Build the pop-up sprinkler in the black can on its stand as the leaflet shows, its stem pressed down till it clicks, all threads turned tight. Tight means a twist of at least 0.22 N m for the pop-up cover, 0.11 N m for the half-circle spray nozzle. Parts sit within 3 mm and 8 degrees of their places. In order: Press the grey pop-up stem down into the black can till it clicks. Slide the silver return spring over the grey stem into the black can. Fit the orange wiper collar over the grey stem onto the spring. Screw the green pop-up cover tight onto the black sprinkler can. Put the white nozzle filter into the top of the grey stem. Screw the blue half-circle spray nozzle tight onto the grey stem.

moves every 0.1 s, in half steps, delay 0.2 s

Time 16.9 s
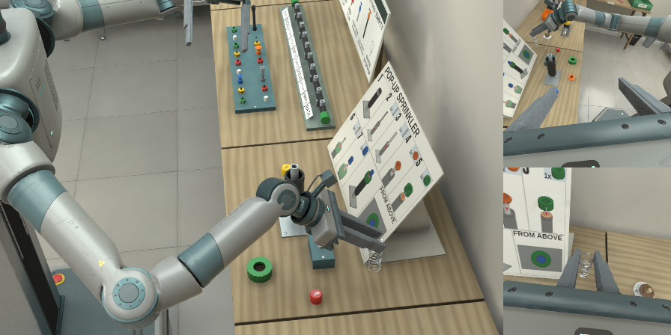C542 R550779497579560507508500400027e428756446 L465727609497558419407469482128e422746707

R423414592500488500500
R420418595500488500500
R419422597500488500500
R418426598502488501500
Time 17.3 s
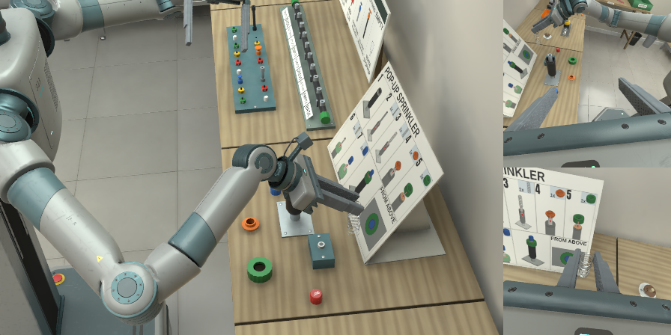C542 R539764511579560512516500401027e429751445 L465727609497558419407469482128e422746707

R416430600502488501500
R414436600502486501500
R414446600500484500500
R417456595500484500500e537480538
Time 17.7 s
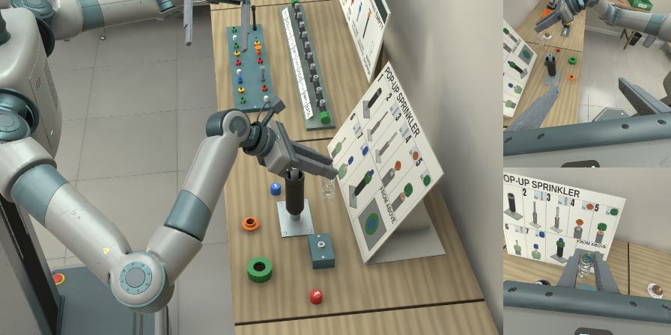C542 R526752527578560518522500402027e434747449 L465727609497558419407469482128e422746707

R432478579500484500500e525492529
R452494556500484500500
R473506532
hold
